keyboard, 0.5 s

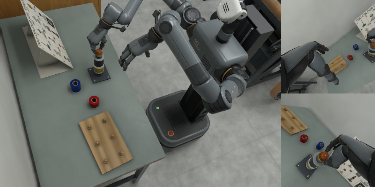R -81 1053 857, 1 100 -1, -76 0 -65, 11, tips 16 27 123, 25 63 125, 6 45 63, -14 42 57. L 92 823 641, 0 100 0, 91 0 41, 96, tips 17 13 122, 29 -106 123, 6 -107 125, -18 -107 121. Base. Camera 2058, 12 86 50, 99 -14 0

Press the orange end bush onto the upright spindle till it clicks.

R> z6 thumb -3 -19 4 index 1 18 6 ring 0 1 -1
